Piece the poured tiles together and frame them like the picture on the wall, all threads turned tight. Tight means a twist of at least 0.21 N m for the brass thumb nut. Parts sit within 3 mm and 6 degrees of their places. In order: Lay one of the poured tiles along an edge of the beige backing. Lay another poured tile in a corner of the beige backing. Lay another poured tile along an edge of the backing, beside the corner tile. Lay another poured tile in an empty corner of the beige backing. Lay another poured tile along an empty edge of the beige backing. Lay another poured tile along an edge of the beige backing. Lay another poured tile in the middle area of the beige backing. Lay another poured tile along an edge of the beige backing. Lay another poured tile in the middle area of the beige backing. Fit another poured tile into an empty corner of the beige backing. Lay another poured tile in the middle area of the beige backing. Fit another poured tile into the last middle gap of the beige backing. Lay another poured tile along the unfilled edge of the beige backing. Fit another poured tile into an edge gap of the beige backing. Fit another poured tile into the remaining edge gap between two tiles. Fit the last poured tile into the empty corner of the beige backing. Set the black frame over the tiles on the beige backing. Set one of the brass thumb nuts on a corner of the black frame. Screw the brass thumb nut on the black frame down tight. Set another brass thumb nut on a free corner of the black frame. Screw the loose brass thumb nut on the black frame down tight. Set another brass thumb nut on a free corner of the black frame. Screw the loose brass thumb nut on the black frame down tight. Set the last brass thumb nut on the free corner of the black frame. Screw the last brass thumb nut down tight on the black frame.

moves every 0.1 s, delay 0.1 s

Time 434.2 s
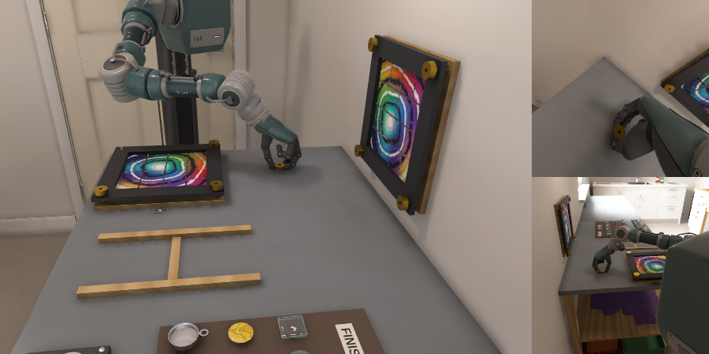C527 R511608484500600500599500513020t515529624i524562625m507565625r490541563l479539557e412560509

Rm499490496
Rr500500497l500500498
R500498501l500500498
R500487501500502500500r500501497l500500498
R497474502500505500500
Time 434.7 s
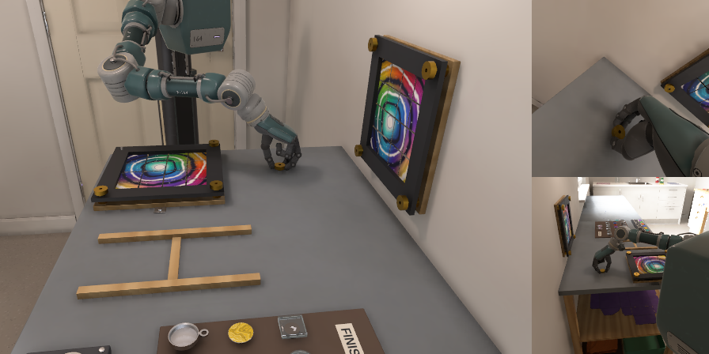C527 R511608484500600500599500513019t515529624i524562625m505565625r490540559l479540553e412560509

R486462503500509500500
R473459504500512500500r500501498l500501499
R458468505500514500500
R449483507500515500500
R443495507500515500500
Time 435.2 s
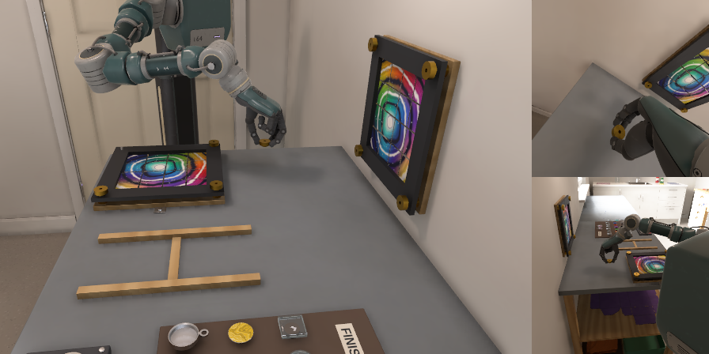C527 R499592485500600500600500495019t515529624i524562625m505565625r490542556l478541551e400554507

R442498507500514500500e440482514
R442499507500514500500e441477518
R443499507501514500500e445473521
R443500507501514500500
R442500507500514500500
